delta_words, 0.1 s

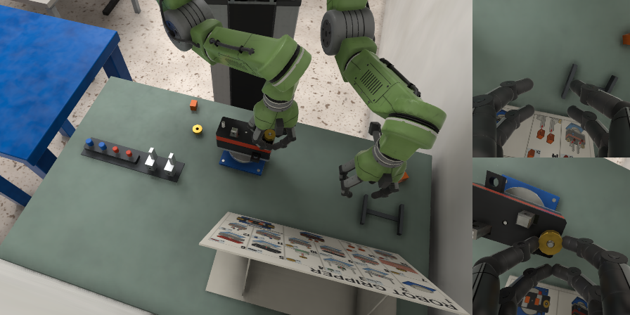R 81 674 417, 0 100 0, 100 0 8, 23, tips 18 -20 147, 18 19 146, -18 7 143, -18 -6 143. L 283 693 303, 0 100 0, 100 0 -4, 42, tips 18 29 146, 18 -29 147, -18 -29 146, -18 29 146. Base. Camera 1603, 0 88 48, 100 1 0

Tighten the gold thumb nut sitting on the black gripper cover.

R left 6 away 2 cw 22 close 15t500506498i500493498m500498500r500502500 L right 0 tipaway 0 open 1t500500500i500500499m500500500r500500500 B500500500
